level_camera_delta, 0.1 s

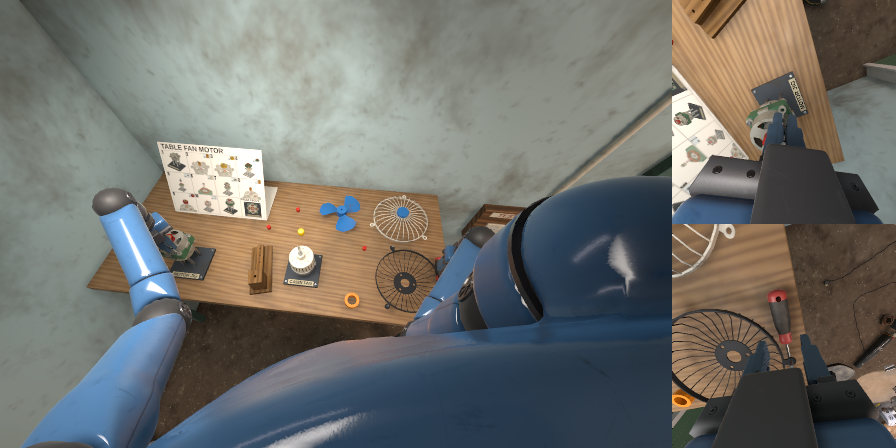R 396 807 332, 0 100 5, 98 1 -18, 46. L -528 689 354, 0 100 0, -65 0 -76, 8. Base. Camera 1697, 0 84 54, 100 0 0

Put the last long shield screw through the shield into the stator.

R500500500 L501503500500500500493 B500500500
